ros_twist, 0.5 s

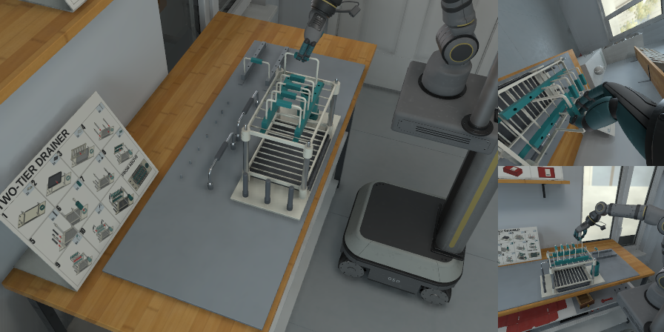R 438 338 339, 34 -1 -94, 0 100 -1, 7, tips 13 29 105, 20 49 106, 6 49 105. Base. Camera 159 1435 1141, 25 -63 -74, -93 -36 0

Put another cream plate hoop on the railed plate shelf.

twist: {linear: {x: -0.002, y: 0.004, z: -0.017}, angular: {x: 0.00, y: 0.00, z: 0.00}}
gripper: {position: 0.000}
thumb: {thumb_x: 0.002, thumb_y: -0.002, thumb_z: 0.002}
index: {index_x: 0.000, index_y: 0.000, index_z: 0.000}
middle: {middle_x: 0.000, middle_y: 0.000, middle_z: 0.000}
cmd_vel: {linear: {x: 0.000, y: 0.000}, angular: {z: 0.000}}
